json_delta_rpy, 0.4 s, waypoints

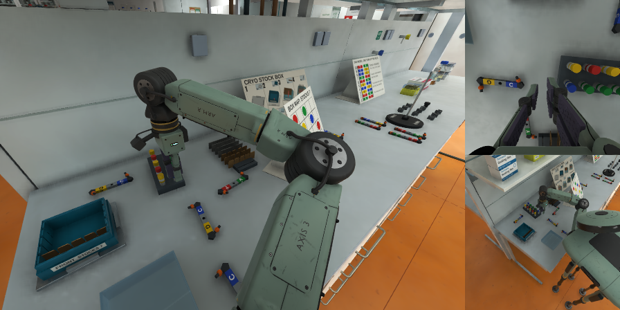R 679 -26 101, 0 1 -100, 97 23 0, 16. Base. Camera 238 -32 453, 76 -30 -57, -36 -93 0

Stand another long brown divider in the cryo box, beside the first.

{"arm": {"position": {"x": 50.0, "y": -138.4, "z": -1.1}, "rotation": {"roll": -0.4, "pitch": -0.1, "yaw": 0.0}}}
